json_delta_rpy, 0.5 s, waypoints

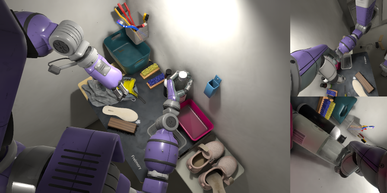R 526 -384 192, 70 -71 0, 71 70 0, 5, tips 15 35 121, 21 62 121, 5 49 122, -12 56 119. L 347 -129 346, 2 3 -100, 31 95 4, 46, tips 15 -16 124, 23 -78 125, 6 -77 125, -10 -40 66. Camera 58 -325 957, 42 12 -90, 17 -98 -5

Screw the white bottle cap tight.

{"right": {"position": {"x": -0.3, "y": 0.0, "z": -0.5}, "rotation": {"roll": 0.0, "pitch": 0.2, "yaw": 0.0}, "grip": 0.26, "thumb": {"thumb_x": 0.4, "thumb_y": -12.0, "thumb_z": 1.4}, "index": {"index_x": 0.1, "index_y": 14.0, "index_z": 2.3}, "middle": {"middle_x": 0.0, "middle_y": 15.4, "middle_z": 1.9}, "ring": {"ring_x": 0.0, "ring_y": 13.9, "ring_z": 1.5}}, "left": {"position": {"x": -0.1, "y": 0.0, "z": 0.0}, "thumb": {"thumb_x": -0.2, "thumb_y": 0.0, "thumb_z": 0.0}, "index": {"index_x": 0.1, "index_y": -0.3, "index_z": 0.1}, "middle": {"middle_x": 0.0, "middle_y": 0.1, "middle_z": -0.3}, "ring": {"ring_x": 0.0, "ring_y": 0.1, "ring_z": 0.0}}}
